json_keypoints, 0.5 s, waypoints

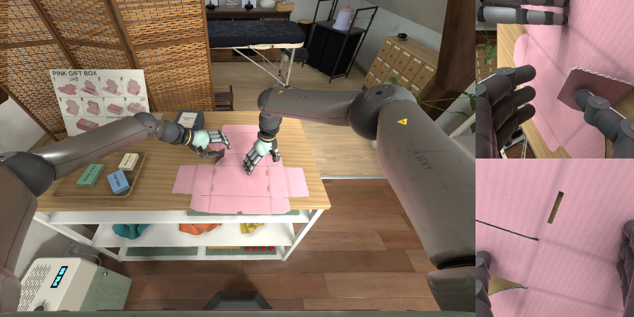R 647 -107 877, 1 1 -100, -40 91 0, 126, tips 0 -75 145, 23 74 146, 0 74 147, -23 74 147. L 677 66 935, 27 -74 -62, -22 58 -78, 40, tips 0 30 145, 23 -27 147, 0 -27 147, -23 -27 147. Base. Head 0 49. Camera 131 1 1492, 66 0 -75, 0 -100 0
{"right": {"points": [645.6, -108.0, 997.1, 676.4, -173.8, 876.8, 617.4, -40.1, 877.4], "thumb": [0.0, -75.5, 144.7], "index": [23.0, 74.5, 146.4], "middle": [0.0, 74.1, 146.6], "ring": [-23.0, 74.1, 146.6]}, "left": {"points": [644.7, 154.7, 1009.9, 670.5, 83.6, 912.1, 683.4, 48.9, 958.8], "thumb": [0.0, 29.9, 144.8], "index": [23.0, -27.4, 146.7], "middle": [0.0, -27.4, 146.7], "ring": [-23.0, -27.4, 146.7]}, "base": [0.0, 0.0, 0.000], "head": [0.000, 0.848]}

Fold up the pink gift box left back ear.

{"right": {"points": [642.6, -104.7, 985.3, 672.1, -167.8, 866.1, 615.9, -43.4, 864.5], "thumb": [0.0, -67.4, 147.7], "index": [23.0, 65.2, 150.1], "middle": [0.0, 71.2, 147.6], "ring": [-23.0, 73.6, 146.8]}, "left": {"points": [644.3, 139.2, 1014.8, 670.2, 67.8, 917.4, 682.9, 33.6, 963.8], "thumb": [0.0, 28.7, 145.0], "index": [23.0, -27.8, 146.7], "middle": [0.0, -27.7, 146.7], "ring": [-23.0, -27.7, 146.7]}, "head": [0.001, 0.848]}
